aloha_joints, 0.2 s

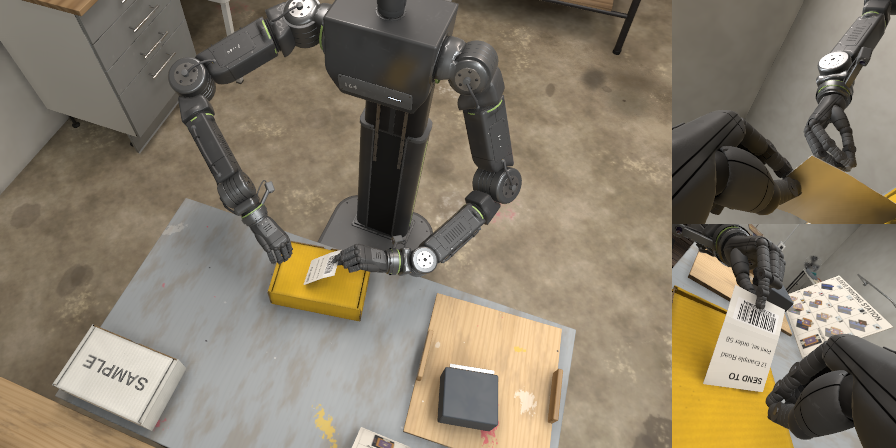R joints 73 45 -99 96 101 -22 -32, 524 -69 998, 10 23 -97, 38 89 26, 0, tips 12 38 103, 18 45 106, 3 42 105, -10 42 102, -23 44 92. L joints 10 30 -29 90 142 -40 -111, 498 62 1011, 44 -78 -46, -19 42 -89, 0, tips 13 -38 103, 15 -45 105, 5 -38 53, -8 -36 47, -18 -35 43. Torso joints 857. Base. Camera 1016 302 2109, -48 -22 -85, -40 91 -1
[0.180, 0.526, -0.500, 1.579, 2.481, -0.695, -1.941, 0.00, 0.013, -0.038, 0.103, 0.015, -0.045, 0.105, 0.005, -0.038, 0.053, -0.008, -0.036, 0.047, -0.018, -0.035, 0.043, 1.281, 0.788, -1.719, 1.683, 1.766, -0.388, -0.556, 0.00, 0.012, 0.038, 0.103, 0.018, 0.045, 0.106, 0.003, 0.042, 0.105, -0.010, 0.042, 0.102, -0.023, 0.044, 0.092, 0.857, 0.000, 0.000, 0.000]

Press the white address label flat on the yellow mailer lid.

[0.172, 0.514, -0.508, 1.598, 2.468, -0.640, -1.907, 0.00, 0.017, -0.051, 0.098, 0.017, -0.028, 0.097, 0.005, -0.038, 0.053, -0.008, -0.035, 0.047, -0.018, -0.035, 0.042, 1.282, 0.789, -1.719, 1.683, 1.766, -0.389, -0.556, 0.00, 0.012, 0.040, 0.103, 0.017, 0.042, 0.105, 0.003, 0.041, 0.105, -0.010, 0.042, 0.102, -0.023, 0.044, 0.092, 0.856, 0.000, 0.000, 0.000]
